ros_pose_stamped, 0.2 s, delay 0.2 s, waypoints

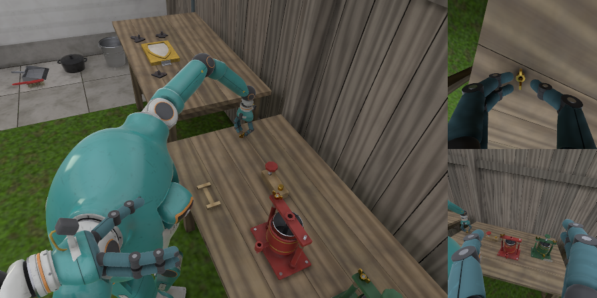R 186 -252 1336, 77 63 -10, 64 -74 21, 126, tips 0 -75 146, 12 74 147, -12 74 147. L 318 681 780, -1 0 -100, 81 -59 0, 27, tips 0 22 144, 12 -23 146, -12 -22 146. Base. Camera 321 -510 1794, -6 72 -70, 99 13 5
right_pose: {position: {x: 0.1855, y: -0.2525, z: 1.3362}, orientation: {x: -0.668, y: -0.321, z: -0.653, w: 0.159}}
right_gripper: {position: 0.1261}
right_thumb: {thumb_x: 0.0000, thumb_y: -0.0749, thumb_z: 0.1456}
right_index: {index_x: 0.0115, index_y: 0.0736, index_z: 0.1467}
right_middle: {middle_x: -0.0115, middle_y: 0.0736, middle_z: 0.1467}
left_pose: {position: {x: 0.3175, y: 0.6808, z: 0.7805}, orientation: {x: -0.890, y: -0.455, z: 0.002, w: 0.002}}
left_gripper: {position: 0.0272}
left_thumb: {thumb_x: 0.0000, thumb_y: 0.0219, thumb_z: 0.1444}
left_index: {index_x: 0.0115, index_y: -0.0226, index_z: 0.1459}
left_middle: {middle_x: -0.0115, middle_y: -0.0222, middle_z: 0.1461}
base: {forward: 0.0000, left: 0.0000, turn_left: 0.000}

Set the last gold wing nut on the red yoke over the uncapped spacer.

right_pose: {position: {x: 0.1851, y: -0.2525, z: 1.3368}, orientation: {x: -0.669, y: -0.320, z: -0.651, w: 0.160}}
left_pose: {position: {x: 0.3155, y: 0.6805, z: 0.7565}, orientation: {x: -0.892, y: -0.452, z: -0.001, w: 0.003}}
left_gripper: {position: 0.0308}
left_thumb: {thumb_x: 0.0000, thumb_y: 0.0249, thumb_z: 0.1454}
left_index: {index_x: 0.0115, index_y: -0.0233, index_z: 0.1464}
left_middle: {middle_x: -0.0115, middle_y: -0.0228, middle_z: 0.1465}
base: {forward: -0.0005, left: 0.0002, turn_left: -0.001}
